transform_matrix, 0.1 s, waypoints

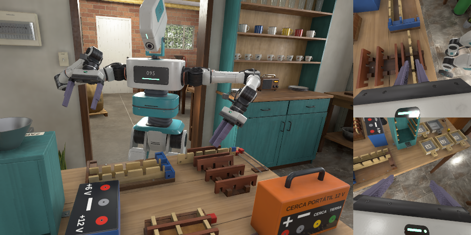R 492 -215 231, 57 0 -82, 0 -100 0, 128. L 406 384 91, 29 -47 -83, -85 -52 0, 23. Base. Camera 1302 382 486, -93 -18 -31, -20 98 4
right matrix: 0.820 -0.003 0.572 0.492 -0.002 -1.000 -0.001 -0.215 0.572 0.000 -0.820 0.231; gripper: 0.128
left matrix: 0.432 -0.855 0.288 0.406 -0.713 -0.519 -0.472 0.384 0.553 -0.002 -0.833 0.091; gripper: 0.023
base: 0.000 0.000 0.000

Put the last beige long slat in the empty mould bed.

right matrix: 0.821 -0.003 0.570 0.492 -0.003 -1.000 0.000 -0.215 0.570 -0.002 -0.821 0.231
left matrix: 0.434 -0.854 0.286 0.405 -0.714 -0.520 -0.469 0.383 0.550 -0.001 -0.835 0.089
